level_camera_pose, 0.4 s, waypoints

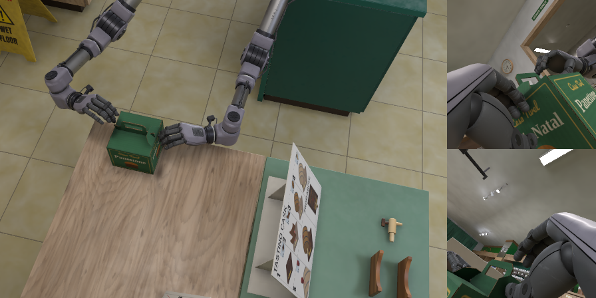R -304 1306 832, 80 31 -52, 26 -95 -17, 30, tips 15 24 124, 22 69 125, 5 69 125, -13 70 122, -33 70 110. L -131 1383 794, -86 47 -19, 46 88 10, 30, tips 15 -24 124, 22 -69 125, 5 -69 125, -13 -69 122, -33 -70 109. Base. Camera 1488, 4 87 48, 100 -5 0
R424826458580531448526405483030t500500500i500500500m500500500r500500500l500500500 L467846448414547481546588510030t500500500i500500500m500500500r500500500l500500500 B500500500

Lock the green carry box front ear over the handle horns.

R425827457580531448526405483030t500501500i501500500 L467846448414547481546588510031t500501500i500498500
